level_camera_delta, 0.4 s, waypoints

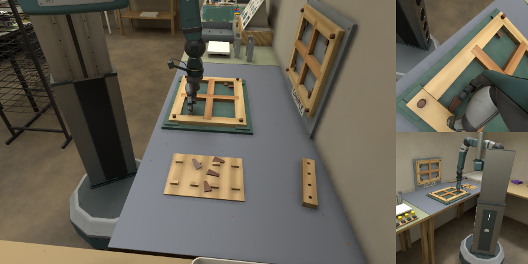R -25 517 817, -5 80 -60, 8 60 80, 28, tips 15 17 124, 15 76 125, 6 44 74. Base. Camera 1366, 1 62 79, 100 -1 0

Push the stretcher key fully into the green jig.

R499504493500500500501t500500500i501500500m500500499 B500500500
